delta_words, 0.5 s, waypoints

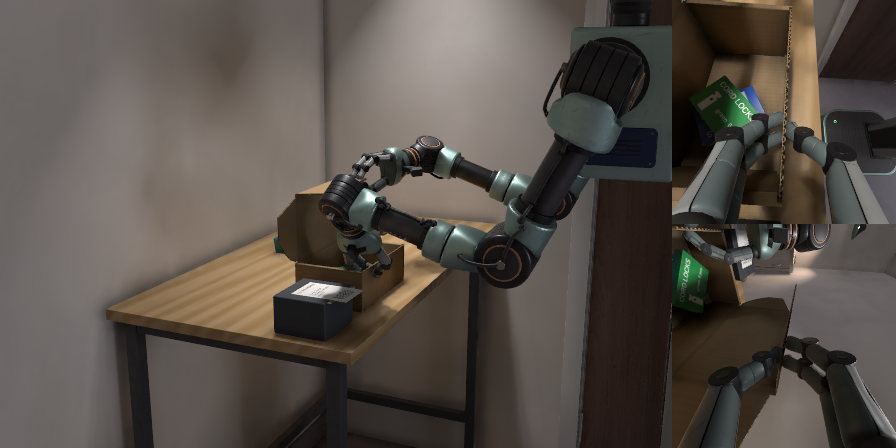R 47 302 1676, -73 12 -67, 0 -98 -18, 0, tips 0 -9 144, 12 8 146, -12 4 145. L 70 467 1505, 27 77 57, 90 0 -43, 0, tips 0 7 145, 12 -6 147, -12 -7 146. Base. Camera 537, 0 24 97, 100 1 0

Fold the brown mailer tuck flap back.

R left 4 down 26 away 3 tipaway 20 ccw 4 tipleft 18t500521488i500477488m500486492 L down 2 tipaway 0t500477485i500521489m500520490 B500500500
